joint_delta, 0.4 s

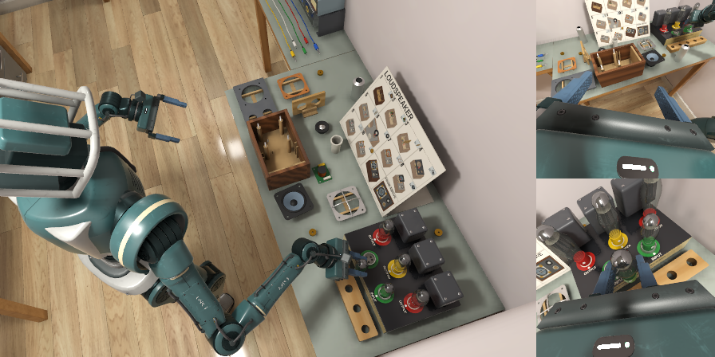R joints -24 41 21 104 -2 -62 -114, 354 -627 139, 40 -69 -60, -86 -50 0, 36. L joints 7 34 -18 139 -126 65 -23, 385 71 305, 48 -74 -47, -88 -43 -21, 110. Torso joints 480. Base. Camera 8 -662 1351, 32 32 -89, 58 -81 -9

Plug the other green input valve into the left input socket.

R514582459437612641412479 L501500500501500501501500 T499 B500500500
